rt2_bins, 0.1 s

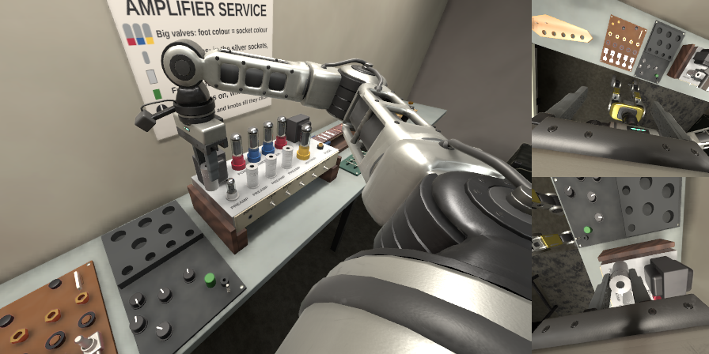R 434 -249 232, 0 0 -100, 100 -7 0, 31. L 373 155 578, 0 0 -100, 0 -100 0, 110. Base. Head -48 38. Camera 98 -64 496, 53 -59 -61, -74 -67 0

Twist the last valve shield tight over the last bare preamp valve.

0 127 120 131 127 128 143 255 128 128 128 128 128 128 0 128 128 128 128 128
